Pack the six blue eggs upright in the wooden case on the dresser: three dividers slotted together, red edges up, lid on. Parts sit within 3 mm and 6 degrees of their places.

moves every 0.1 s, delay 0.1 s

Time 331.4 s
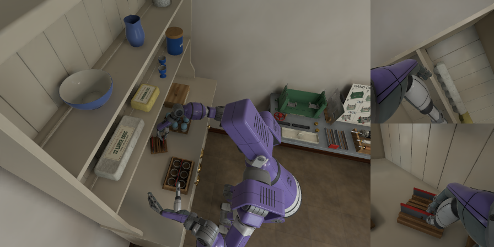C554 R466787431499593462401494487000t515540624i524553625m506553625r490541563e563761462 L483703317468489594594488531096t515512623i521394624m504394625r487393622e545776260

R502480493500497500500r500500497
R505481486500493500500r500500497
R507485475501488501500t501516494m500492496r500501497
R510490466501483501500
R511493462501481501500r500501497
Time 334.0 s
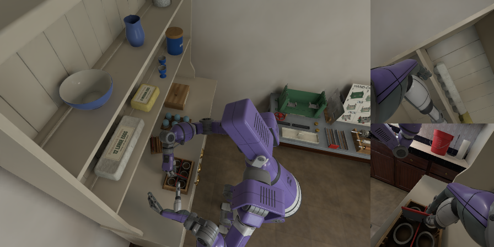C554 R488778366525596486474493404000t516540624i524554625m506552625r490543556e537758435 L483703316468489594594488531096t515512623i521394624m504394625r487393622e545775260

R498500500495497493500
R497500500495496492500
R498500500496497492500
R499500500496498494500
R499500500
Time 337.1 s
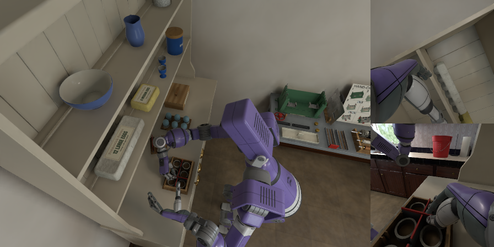C554 R486790366550584478476489404000t515540624i524554625m507553625r490543556e534760425 L483703317468489594594488531096t515512623i521394624m504394625r487393622e545775260

R500501500
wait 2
Rt500508497i499496499m499496498
Rt500499500i500499500m500499500
Ri500501500m500501500
Rt500499500i500502500m500502500
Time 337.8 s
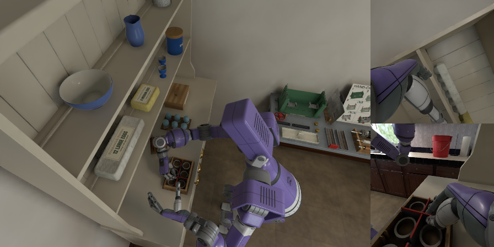C554 R486790366550584478476489404001t515538624i524554625m507553625r490543556e534760425 L483703317468489594594488531096t515512623i521394624m504394625r487393622e545775260

Rt500499500i500503500m500503500
Rt500498500i500503500m500504500
Rt500494500i500505500m500509500r500499504
Rt500495500m500509501r500498506
Rm500507501r500498507
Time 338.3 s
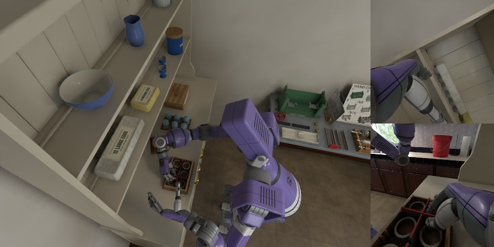C554 R486791366550584478476489404013t515533624i524560625m507562625r490541560e534761425 L483703317468489594594488531096t515512623i521394624m504394625r487393622e545775260

Rm500501500r500499505
Rm500498500r500500504
Rr500500502
hold
hold
R500491500t500498500i500502500m500502500
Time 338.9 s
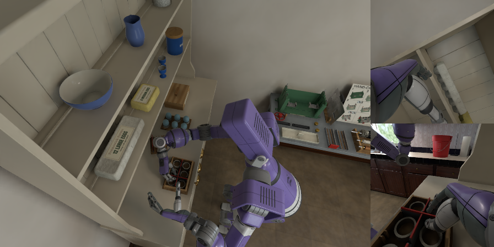C554 R486791366550584478476489404014t515532624i524561625m507562625r490540565e534761425 L483703317468489594594488531096t515512623i521394624m504394625r487393622e545775260

R499483501
R497478506501503500500i500502500
R493479512501506500500
R487485523502512501500e504492521
R482492531502517501500
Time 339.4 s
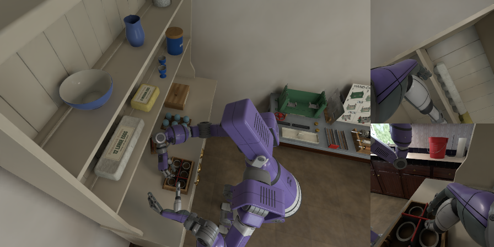C554 R483782371547585476468491406018t515530624i524563625m507564625r490540566e534757429 L483703316468489594594488531096t515512623i521394624m504394625r487393622e545775260

R480497536502520501500
R480497536502520502500
R479497537503520502500
R479497537503519502500
R479497537503519502500
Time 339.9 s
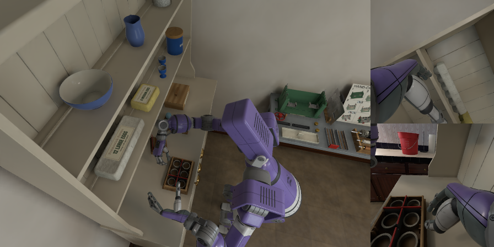C554 R472780389534587465437493422018t515530624i524563625m507564625r490540566e539756441 L483703316468489594594488531096t515512623i521394624m504394625r487393622e545775260

R479497537503520502500
R480497536503520501500
R480496537503520502500
R479496537503520502500
R479497536503520502500
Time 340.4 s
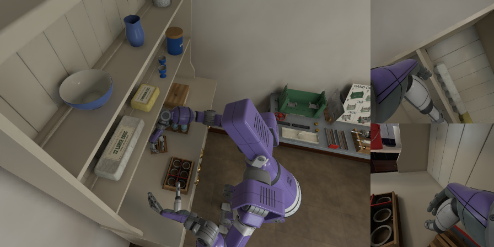C554 R461778408519590460415495448018t515530624i524563625m507564625r490540566e543753449 L483703317468489594594488531096t515512623i521394624m504394625r487393622e545775260

R479497536503520502500
R480498534503520502500e505492510
R482501531503518502500e505494509
R485504527503517502500
R489509520502513501500
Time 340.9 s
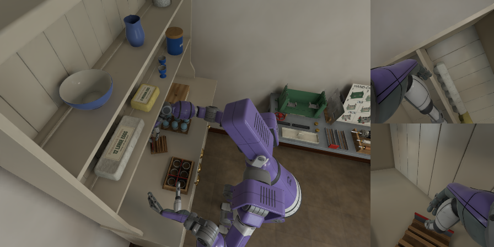C554 R451778425503592461402494479018t515530624i524563625m507564625r490540566e545751453 L483703317468489594594488531096t515512623i521394624m504394625r487393622e545776260

R491508515502509501500
R495507508501505500500
hold
hold
hold
R500508500t500505500i500495500m500495500
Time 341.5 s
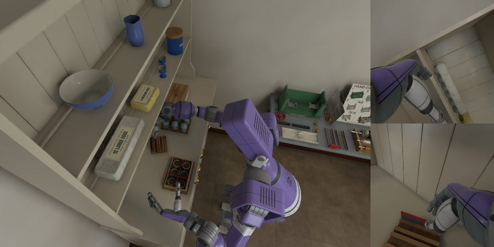C554 R449781429499593462401494487018t515530624i524563625m507564625r490540566e546751453 L483703317468489594594488531096t515512623i521394624m504394625r487393622e545775260

R500515500
R500519500t500505500i500495500m500494500
R500516500500500501500t500505500i500495500m500494500
R500510500t500504500i500495500m500494500
Rt500505500i500494500m500494500
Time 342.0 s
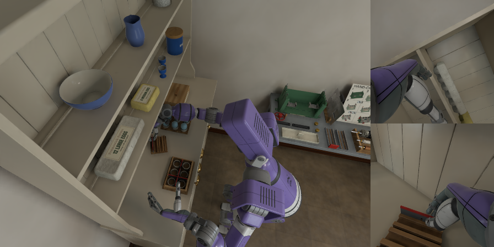C554 R449788429499592462401493487004t515537625i524556626m507555626r490540566e546755452 L483703317468489594594488531096t515512623i521394624m504394625r487393622e545776260

Rt500505500i500495500m500498500
Rt500506498i499497499m499497498
R501499500t501512495i498495497m499494496r500500497
R501492500t502517492i498493496m499491495
R501484499r500500497
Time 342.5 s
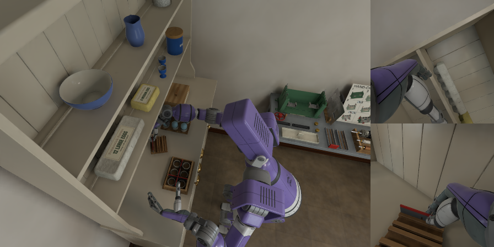C554 R449788429498593462401493487000t515539624i523553625m507553625r490540564e547754452 L483703317468489594594488531096t515512623i521394624m504394625r487393622e545776260

R504480495500497500500t502517494i498492497m499491496r500500497
R509482490501493500500
R515488482501487500500r500501497
R520493476501483501500
R523496473501481501500r500501497
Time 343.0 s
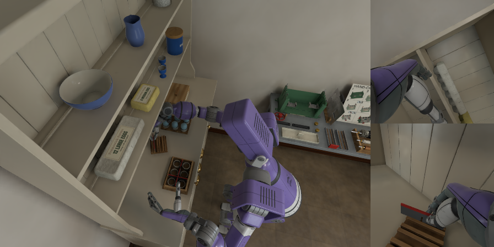C554 R453780423503593463403493475000t515540624i523553626m507553626r490541559e547753454 L483703317468489594594488531096t515512623i521394624m504394625r487393622e545775260

R524496472501481501500
R524496472501481501500
R524497472501480501500r500501499
R524497472501480500500
R524496471501481500500e497499498
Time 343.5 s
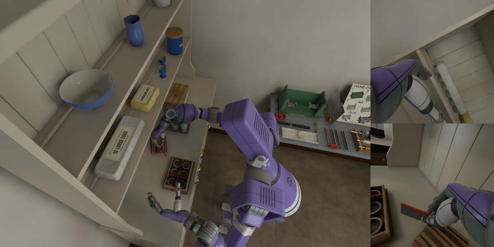C554 R466778409512594468418492444000t515540624i523553626m507553626r490542557e548755453 L483703317468489594594488531096t515512623i521394624m504394625r487393622e545776260

R524496472501481500500
R523496472501481501500
R524496471501480501500
R524496472501481501500
R523496473501481500500
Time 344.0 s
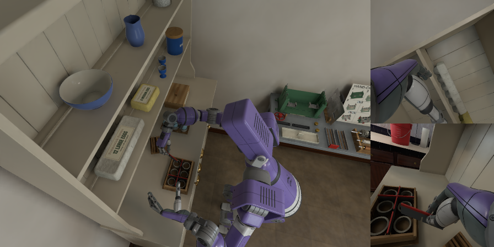C554 R479776395520595476442492419000t515540624i523553626m507553626r490543556e546755451 L483703317468489594594488531096t515512623i521394624m504394625r487393622e545775260

R521498475501481500500
R521501475501481501500
R519505477501484501500
R515508482500488500500
R510508488500492500500
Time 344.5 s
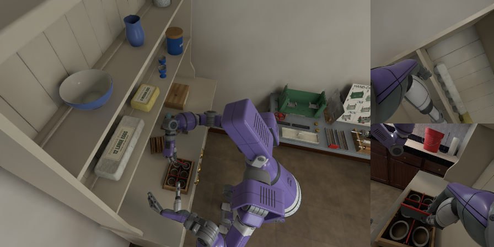C554 R489776383524596485469493405000t515540624i523553626m507553626r490543556e543757446 L483703317468489594594488531096t515512623i521394624m504394625r487393622e545775260

R505505495500496500500
R502502498500498500500
hold
hold
R500501500499499501500
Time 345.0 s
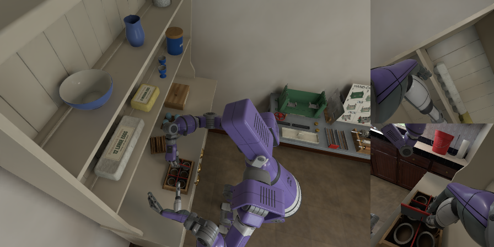C554 R491778381525596487475493404000t515540624i523553626m507553626r490543556e543758445 L483703317468489594594488531096t515512623i521394624m504394625r487393622e545775260

R500503500498499502500
R500505500498498502500
R500505500498498502500
R500506500
R500507500
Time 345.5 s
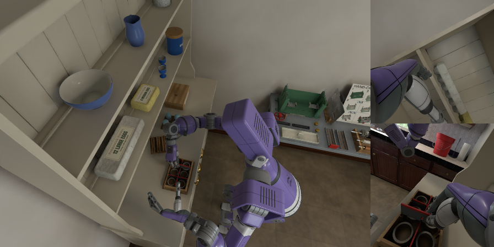C554 R491780381523596484478490403000t515540624i523553626m507553626r490543556e544760445 L483703317468489594594488531096t515512623i521394624m504394625r487393622e545775260

R499507500
R500506500t501516494m499491495
R500504500
R501503500
R502501500
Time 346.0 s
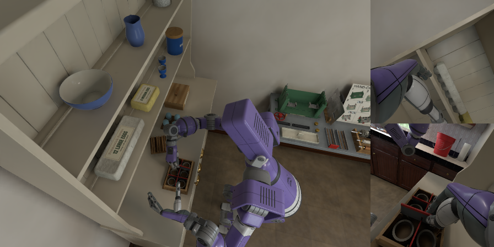C554 R491783381523596484477490403000t515540624i523553626m507552625r490543556e544761445 L483703317468489594594488531096t515512623i521394624m504394625r487393622e545775260

R502501500
R501502500499500498500
R499504500499500495500
R498505500499500494500
R498506500499500495500
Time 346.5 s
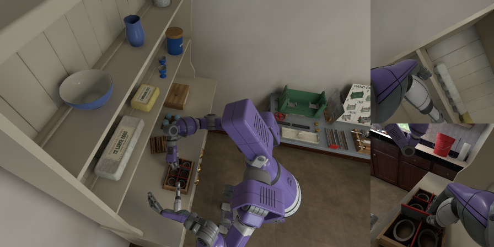C554 R491784381527595483477490403000t515540624i523553626m507552625r490543556e544761444 L483703317468489594594488531096t515512623i521394624m504394625r487393622e545775260

R498506500499500496500
R498507501499500497500
R499508500499500498500
R499508500
R500507500
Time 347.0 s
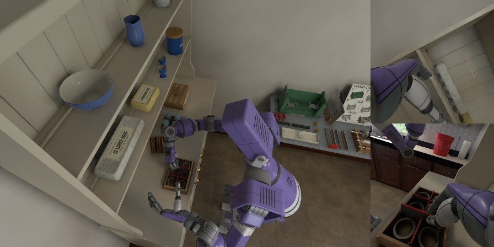C554 R491788381532593482476489403000t515540624i523553625m507552625r490543556e543762442 L483703317468489594594488531096t515512623i521394624m504394625r487393622e545775260

R500507500
R500506500
R500505500
hold
hold
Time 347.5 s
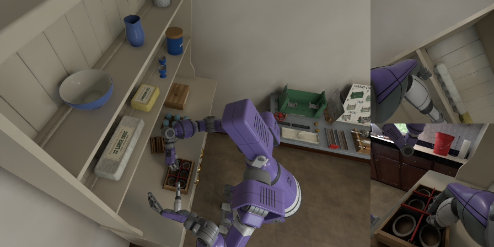C554 R491791381532593481476489403000t515540624i523553625m507552625r490543556e544763442 L483703317468489594594488531096t515512623i521394624m504394625r487393622e545775260

hold
Rt500508497i499496498m499495498
Rt500499500i500499500m500499500
Ri500501500m500501500
Rt500499500i500502500m500502500
Rt500499500i500503500m500503500
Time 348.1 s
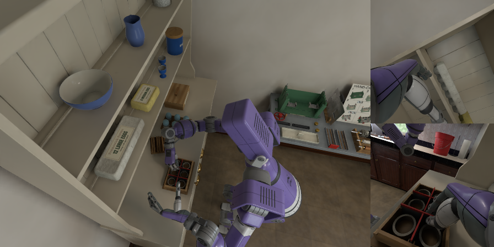C554 R491791381532593482476489403001t515538625i523554626m507553626r490543556e544763442 L483703317468489594594488531096t515512623i521394624m504394625r487393622e545775260

Rt500498500i500503500m500503500
Rt500494500i500506500m500509500r500499504
Rt500495500m500510500r500499505
Rt500497500m500506500r500499505
Rm500501500r500499505
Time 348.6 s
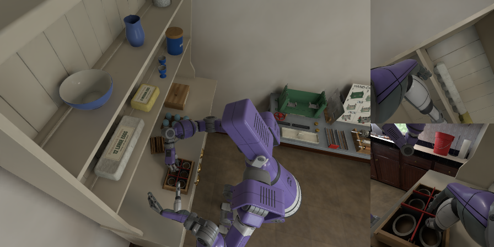C554 R491791381532593482476489403014t515532625i523561625m506563625r490542561e544763442 L483703317468489594594488531096t515512623i521394624m504394625r487393622e545776260

Rm500498500r500499504
Rr500499503
hold
hold
R500492500
R500483500
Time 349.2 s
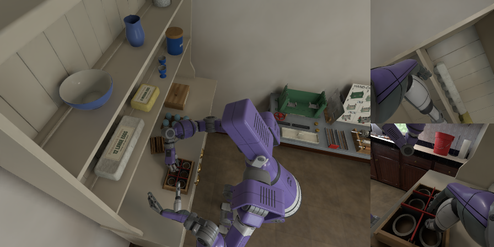C554 R491791381532593482476489403014t515532625i523561626m506562625r490540566e544763442 L483703317468489594594488531096t515512623i521394624m504394625r487393622e545775260

R503475502500501500500e499489508
R508472504499504499500
R517469509498510498500
R525469513496515498500
R531467516496518497500
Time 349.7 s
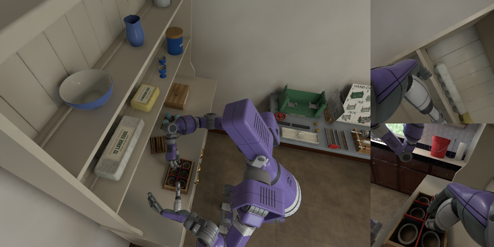C554 R495777383531592477467488406014t515532625i523561626m506562625r490540566e549760451 L483703316468489594594488531096t515512623i521394624m504394625r487393622e545776260

R533467517495518497500
R533466516495518497500
R533466516495518496500
R531468515495517496500
R528471514496516497500
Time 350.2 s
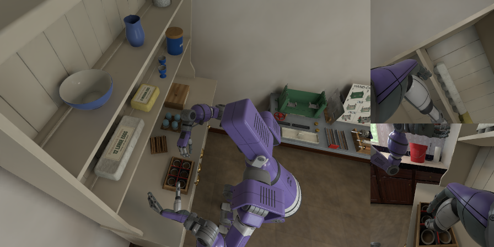C554 R512759390525588461439483423014t515532625i523561626m506562625r490540566e568757467 L483703316468489594594488531096t515512623i521394624m504394625r487393622e545776260

R522478511497512498500e529485520
R515484507497508498500e521487514
R507492504
R502498501
hold
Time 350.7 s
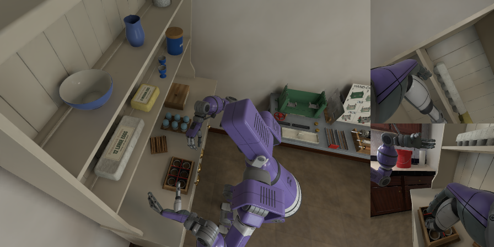C554 R520751394521586453427482435014t515532625i523561626m506562625r490540566e577752473 L483703317468489594594488531096t515512623i521394624m504394625r487393622e545775260

hold
hold
Rt500496501i500507502m499497498
Rt500482502i499521503m499486486
Rt500468501i497533501m499482468
Rt500466498i493534496m500489460
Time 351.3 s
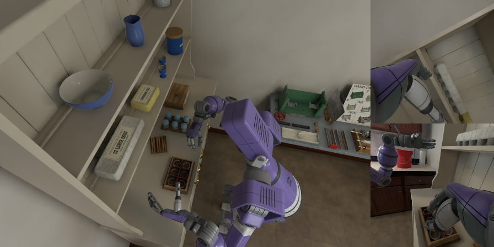C554 R520751394521586453427482434028t515520626i523577629m506551615r490540566e577752473 L483703317468489594594488531096t515512623i521394624m504394625r487393622e545775260

Rt500474496i494522495m501498469
Ri495510497m501501484
Ri498503499m500500493
Rm500499497
hold
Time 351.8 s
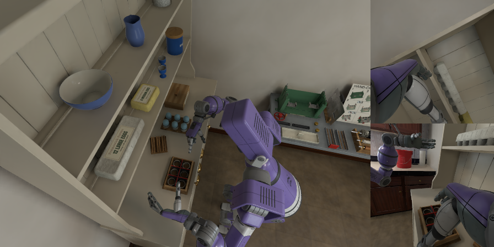C554 R520751394521586453427482434071t515489623i515605624m506544575r490540566e577752473 L483703317468489594594488531096t515512623i521394624m504394625r487393622e545775260

Re499503498
Re495513492
Re491523486
R500500500e488529481
Re486529478
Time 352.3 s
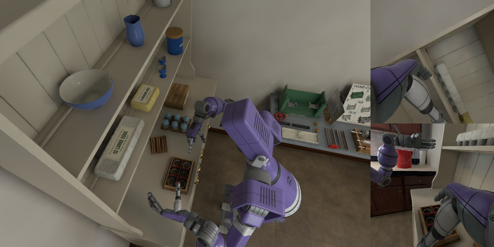C554 R520751394521586453427482435071t515488623i515605624m506543574r490540566e574760468 L483703317468489594594488531096t515512623i521394624m504394625r487393622e545776260

Re485527476
Re489518482
hold
hold
hold
